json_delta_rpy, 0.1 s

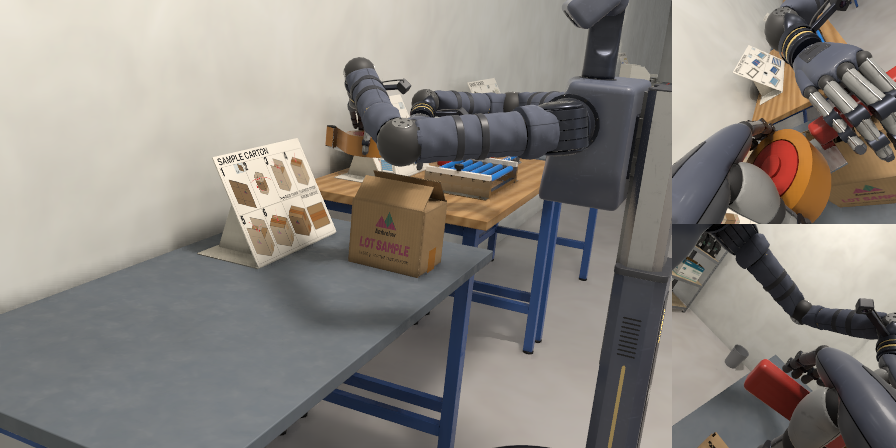R 439 34 1083, -12 50 -86, -29 81 51, 89, tips 15 -5 124, 21 99 125, 4 99 125, -13 99 121, -28 99 105. L 558 87 1111, 4 -13 -99, -31 94 -14, 96, tips 15 2 125, 21 -116 117, 4 -115 120, -13 -111 119, -28 -110 99. Base. Camera -273 1869 1446, 44 -86 -27, -88 -47 7

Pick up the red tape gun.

{"right": {"position": {"x": -1.3, "y": 6.0, "z": -9.5}, "grip": 0.92}, "left": {"grip": 0.92}}
